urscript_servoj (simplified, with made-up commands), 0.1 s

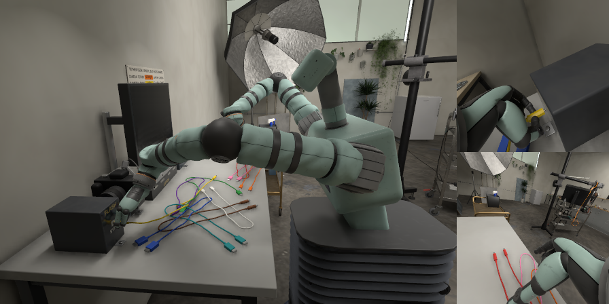R joints 159 80 -147 122 -127 131 -25, 418 -410 146, 29 -41 -87, -82 -57 0, 61, tips 13 -11 103, 13 89 104, 5 36 63. L joints 119 41 -113 67 -131 103 -58, 702 232 58, 40 3 -92, 10 -100 1, 1, tips 14 -29 90, 15 -47 92, 5 -38 53. Torso joints 133. Base. Camera 337 777 423, 12 -96 -27, -99 -11 -2
right: servoj([2.7709, 1.3888, -2.5610, 2.1261, -2.2190, 2.2905, -0.4292])
right: rq_move(63)
right: set_thumb([0.013, -0.011, 0.103])
right: set_index([0.013, 0.089, 0.104])
right: set_middle([0.005, 0.036, 0.063])
left: servoj([2.0765, 0.7098, -1.9729, 1.1643, -2.2821, 1.7901, -1.0180])
left: rq_move(253)
left: set_thumb([0.014, -0.029, 0.090])
left: set_index([0.015, -0.047, 0.092])
left: set_middle([0.005, -0.038, 0.053])
set_torso([0.133])
set_base([0.000, 0.000, 0.0000])

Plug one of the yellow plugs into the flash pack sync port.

right: servoj([2.7663, 1.3867, -2.5589, 2.1229, -2.2178, 2.2883, -0.4291])
right: set_thumb([0.013, -0.010, 0.103])
left: servoj([2.0657, 0.7272, -1.9636, 1.2019, -2.3365, 1.7438, -0.9105])
left: rq_move(255)
left: set_thumb([0.020, -0.052, 0.075])
left: set_index([0.021, -0.026, 0.075])
set_base([0.000, 0.000, -0.0004])
